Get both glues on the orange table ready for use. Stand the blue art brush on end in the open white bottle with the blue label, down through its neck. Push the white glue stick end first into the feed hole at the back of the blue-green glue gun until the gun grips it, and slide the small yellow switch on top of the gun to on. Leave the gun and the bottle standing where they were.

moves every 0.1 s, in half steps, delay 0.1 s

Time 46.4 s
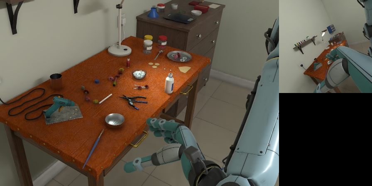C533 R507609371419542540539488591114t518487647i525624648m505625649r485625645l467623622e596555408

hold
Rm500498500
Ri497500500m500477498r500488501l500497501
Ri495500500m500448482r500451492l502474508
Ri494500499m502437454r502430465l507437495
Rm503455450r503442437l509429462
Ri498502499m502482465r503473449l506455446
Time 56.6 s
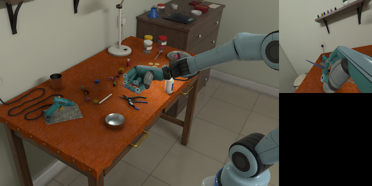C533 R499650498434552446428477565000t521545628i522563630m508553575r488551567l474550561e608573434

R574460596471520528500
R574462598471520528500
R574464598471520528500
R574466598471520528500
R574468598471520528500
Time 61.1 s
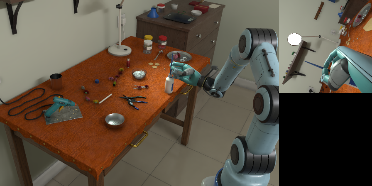C533 R548660566405474482479507598000t521545628i523564630m508552578r488550569l474549563e609591480

Rt500501499i500499499
Rt500499500i500501500r500500499
Rr500500499
Rt500499500i500501500
Rt500497500i499505500m500500503r500499502l500499502
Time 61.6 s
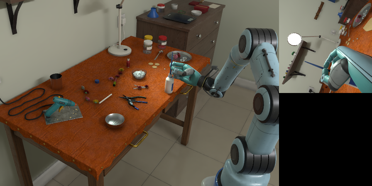C533 R548660566405474482479507598000t521544628i523564630m508552578r488550569l474549563e609591480

Rt500494500i499508500m500499506l500500503
Rt500492501i498509500m500500507r500497504l500499504
Rt500494500m500500506r500497504l500500504
Rt500498500r500498504l501500502
Rm500500502l501500502
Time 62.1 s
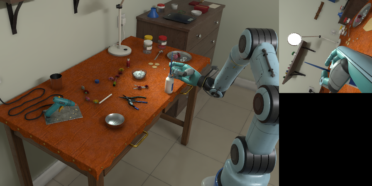C533 R548660566405474482479507598009t521536628i521574630m508552586r488546574l474548568e609591480

R502500500r500501502
Rm499500501l500500502
R508498501r500501502l500500502
R514494502m500500501l500499501
R527486506r500501502
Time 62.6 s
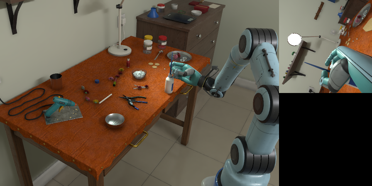C533 R549660566405474482479507598009t521537628i521575630m507552588r488547577l474548570e609591480

R539478508500498498500l501499501
R547460511505496495500
R547440511508494489500
R533412509513492484500
R516390504517488478500
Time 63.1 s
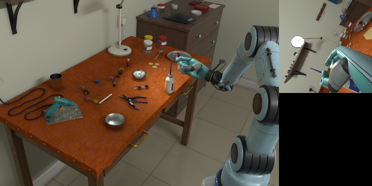C533 R558652568405479479477505597009t521537628i521575630m508552588r488548579l475546571e613588478

R490374500522484473500
R470374497523484469500
R445382490523484469500
R422398484523484469500
R400420479525484469500
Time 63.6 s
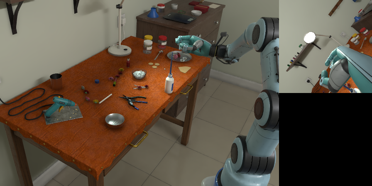C533 R553627567406503466466496594009t521537628i521575630m508552588r488548579l475546571e612577465

R386442477523484469500
R376466475523484469500
R371488472523484469500
R371508472525484469500
R371526470525484469500
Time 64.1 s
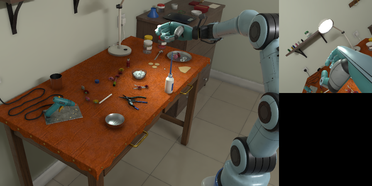C533 R527619561415531458452489587009t521537628i521575630m508552588r488548579l475546571e606571459

R375540471525484469500
R377554471523484469500
R383566472523484469500
R388576475523484469500
R396586476525484469500
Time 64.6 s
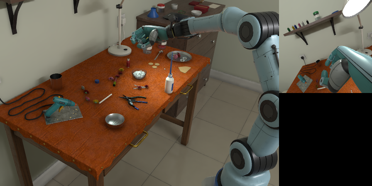C533 R501630555431557456439487578009t521537628i521575630m508552588r488548579l475546571e599571461

R403592475525484469500
R411600476525484469500
R416606477523484469500
R426614479523484469500
R436618480525484469500
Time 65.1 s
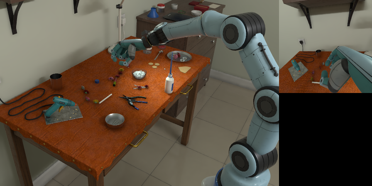C533 R481652550453579460427490567009t521537628i521575630m508552588r488548579l475546571e588575468

R448620482525484469500
R456620485523486471500
R467608489520486473500
R477596490517488478500
R487570494515492484500
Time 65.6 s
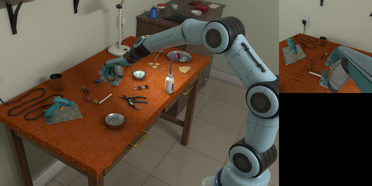C533 R472679547477593471418498557009t521537628i521575630m508552588r488548579l475546571e575581474

R493550495510494489500
R496526497
R498512498503498496500
hold
hold
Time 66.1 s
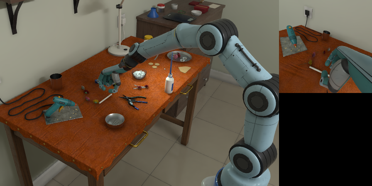C533 R471688547484596475416500554009t521537628i521575630m508552588r488548579l475546571e571584475

hold
R498520498
R497538493
R497548493
R499540496
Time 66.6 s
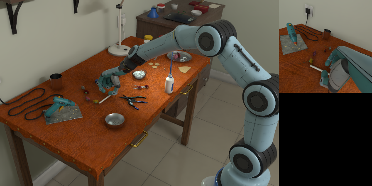C533 R470692546485596475416500554009t521537628i521575630m508552588r488548579l475546571e570585476

R500532498
R500524498
R500516498
R500508500
hold
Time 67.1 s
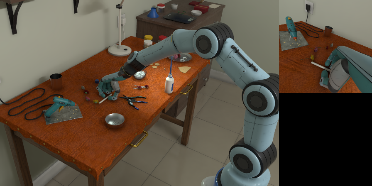C533 R470698546484596475416500554009t521537628i521575630m508552588r488548579l475546571e569588477

hold
R500502500t500503500i501497500
Rt500504500i501495500
hold
Rt500502500i500495500
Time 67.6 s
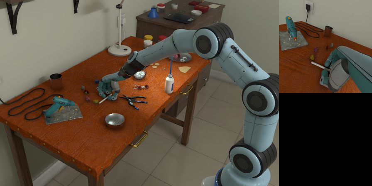C533 R470698546484596475416500554004t521540628i522571630m508552588r488548579l475546571e569588477

Rt500502500i500495500
Ri500495500
Rt499503500i500495500
Rt500504500i501495500
hold
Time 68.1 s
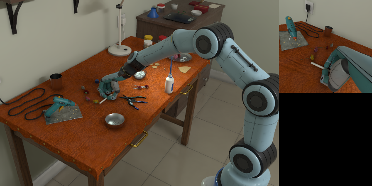C533 R470698546484596475416500554000t521543627i522564630m508552588r488548579l475546571e569588477

Rt500499500i500499500
Rt500501499i500498498m500500498r500500498l500500498
Rt500503499i500497498m500500496r500500496l500500497
R500498500t500504499l501500497
R500490500m500500496r500500496l501501497
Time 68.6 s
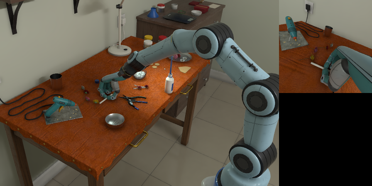C533 R470698546484596475416500554000t521544627i522563629m508552585r488548576l475546569e569588477

R500484500m500500496r500500497l501501497
R500478500m500500496r500500497l500500497
R500474500t500502499m500500497r500501497l500501497
R500470500l500501499
R500464500r499502499
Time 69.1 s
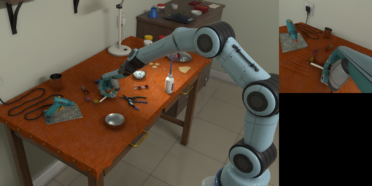C533 R470694546484596475416500554000t521544628i522563630m508552580r489548571l475548564e569586476

R500462500m500500501r499501501
R500466500
R500474500
R500484500
hold
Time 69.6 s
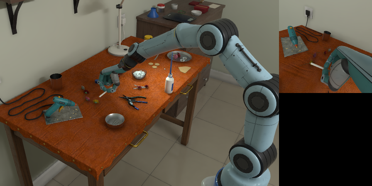C533 R470687546484596475416500554000t521544628i522563630m508552581r488549572l474548565e571583475

hold
hold
R498480486509490495500
R494462471518478491500
R488448458524470486500
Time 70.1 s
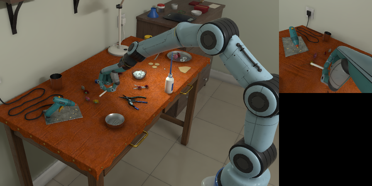C533 R470685545487596477414500551000t521544628i522563630m508552581r488549572l474548565e571583474

R483450455527466484500
R475452454527466484500
R467458452527466484500
R461462452525466484500
R459466453525466484500
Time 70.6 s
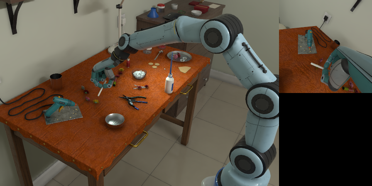C533 R466675535502600496404503528000t521544628i522563630m508552581r488549572l474548565e571577466

R455468453525466484500
R452470454527466484500
R450472454526466486500
R450476456524466486500
R448478456524466486500
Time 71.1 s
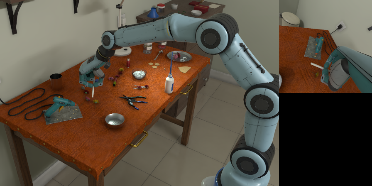C533 R456668526512598518401512504000t521544628i522563630m508552581r488549572l474548565e566575461

R448480456525468484500
R446482457527468484500
R445482459526468486500
R445484459526466486500
R445486459524466486500
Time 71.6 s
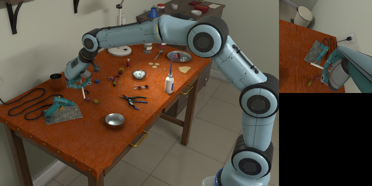C533 R444663518517590540405525483000t521544628i522563630m508552581r488549572l474548565e558576457

R445488459527466484500
R443490461527466484500
R443490461527466484500
R443492463524466486500
R445494463524466486500
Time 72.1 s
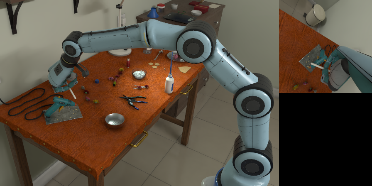C533 R432660510514578561416542466000t521544628i522563630m508552581r488549572l474548565e549580453

R442496467526466486500
R442496467527468484500
R442500469527468484500
R442502471527466484500
R441504473526466486500
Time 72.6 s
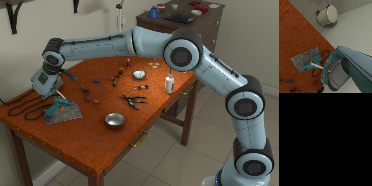C533 R419659504504563578432559456000t521544628i522563630m508552581r488549572l474548565e539585449

R442510479526466486500
R444516485526466486500t501503499
R448522494527466484500m500501499r500501499
R456526499524468486500l500500499
R470530510522472487500m500500499r500501498
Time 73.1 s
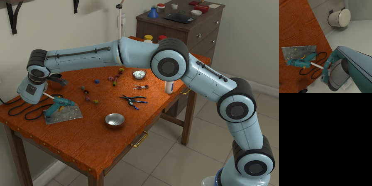C533 R405661501489546588452575455000t521544628i522563630m508552580r488549571l474548565e529591446

R482528513518478491500r500500499
R490522515513484492500i500497499
R494514511509490495500t500502499r500500501l501500501
Rm499500501
R500504502r500500501
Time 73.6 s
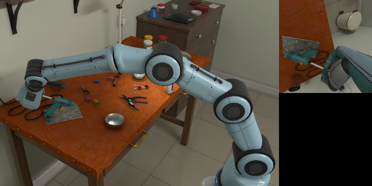C533 R401666504480537591463583458000t521544628i522563630m508552579r488550571l474548564e525595446

R502500500500498500500
hold
hold
R504504501
R510506503502498500500
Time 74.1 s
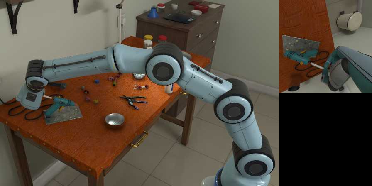C533 R401666504479537590464583457000t521544628i522563630m507552580r488550571l475548565e525595446

R512508504
R514506504
R512506504
R513508506
R515510506
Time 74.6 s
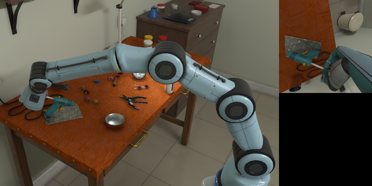C533 R404668504478536591464583458000t521544628i522563630m507552580r488550571l475548565e527594446

R519512509
R521512509
R521512509
R519510507
R516508504
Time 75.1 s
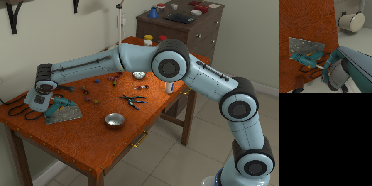C533 R408671506478536591464583458000t521544628i522563630m507552580r488550571l475548565e530593447

R512506504
hold
hold
hold
Ri500498499m500500501
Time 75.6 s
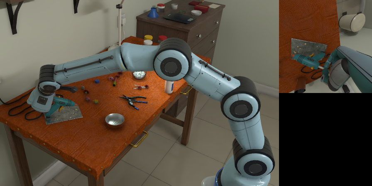C533 R410672507478536591464583458000t521544628i522563630m507552580r488550571l475548565e531592447

Rt500498504i499503505
Rt499484516i496523518m500500503r500499502l501499501
Rt498461521i494547519r500500502l500500502
Rt497455514i496549510m500500503r500500502l501498503
Rt499464503i500531500m500500506r500500502l501498504
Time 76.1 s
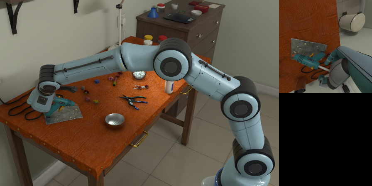C533 R410672507478536591464583458041t519517648i517599651m507552583r488549573l474548566e531592447

Rt499479498i502513498m500500505r500500502
Ri502508498r500500502l500500502
Ri501508498r500500502
Ri501509498r500500502l500501501
R505500493t500505501i500499500r500499502
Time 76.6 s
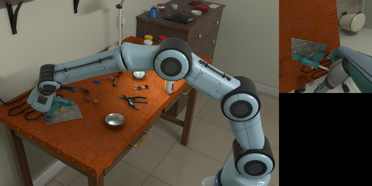C533 R410671507478536591464583458080t518488647i518619649m507552588r488549577l475546570e531592447

R519494470498500500500t500508501i500496500
R532486452496502501500t500508501i500497500r500499501
R535470453489506506500t500505500i500501499
R535466467480510509500t500503500i500504498
R531460482472514514500i500505498
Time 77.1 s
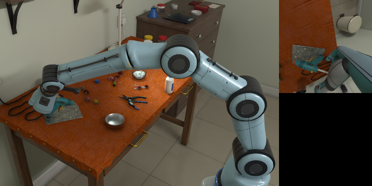C533 R414668500479539590461581456066t518497648i518611651m507552588r488548578l475547571e536588444

R528456492467516517500t500501500i500507498
R526456500465518519500t500510501i500498500m500500498r500500498l500500499
R526456504465518519500t499500500i500508498m500500501r499500500l500500501
R523452506465518519500t500498500i500506498m500500501r500500501l500500501
R523454508465518519500t500495499i500507497m500500501r500500501
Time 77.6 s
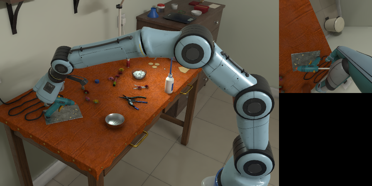C533 R421660498483557580445562444062t518502649i518611651m507552588r488548578l474547571e545580446

R523452510463516519500i500503498
R522454513463516519500i500504498
R520454517465518519500i500505498
R515460520465518519500t500505501i500505499l500500499
R508468526465518519500t500517501i500493501m500500497r500500497l501500497
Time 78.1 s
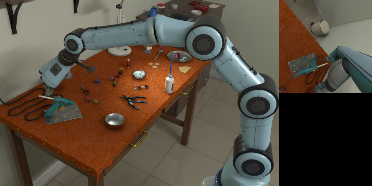C533 R425650500483575564430537438065t518498648i518611651m507552589r488548579l474547571e554575449

R499478530465518519500t500499500i500507498m500500499r499500500l501500500e512508526
R489494531465518519500i500505498m500500501r500500501
R481506530465518519500i500506498
R476518525465516519500i500499499m500500501
R475528520465516519500t500508501i500493502m500500499r500500499l500500499
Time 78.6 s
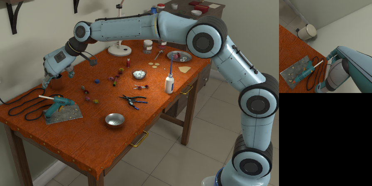C533 R424648505478587545419509443067t518499648i518615650m507552589r488548579l475547571e556576455

R475534516465518519500t500499500i500501500
R476536513465518519500t500499500i500501500m500499500r499500500l500499500
R476536511467516519500t500506500i500493500m500500499r500500499l500500499
R478536509469516520500t501518501i501483501m500500496r500500496l501500497
R483532507473514516500t501520500i501481501m500500496
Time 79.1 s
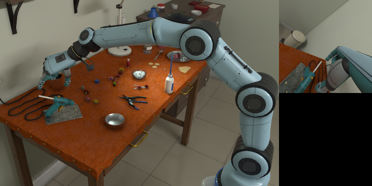C533 R418656507470592524412483455058t518504649i518608651m507552587r488548578l474546570e553581461

R487526504478512513500t500490499i500509498m500500502r500500502l500500502
R491516503486508510500r500500503l500500502
R494510501491504507500l500500502
Rr500500501l500500501
R498502500
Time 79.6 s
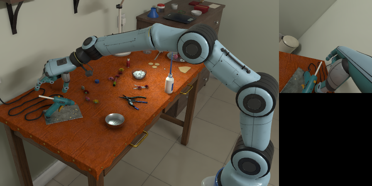C533 R415660508464592514411471464065t518499648i518613649m507552588r488548578l474546570e552585463

hold
hold
R496514497500494500500t500501500i500498500
R492528497500486500500t500502500
R490538497500484500500
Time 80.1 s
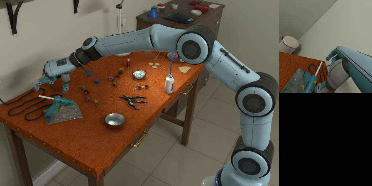C533 R414662508463592513412470462066t518499648i518612649m507552588r488548578l474546571e552586464

R492534497500488500500
R494524497500492500500
R494518497
R496510499
hold
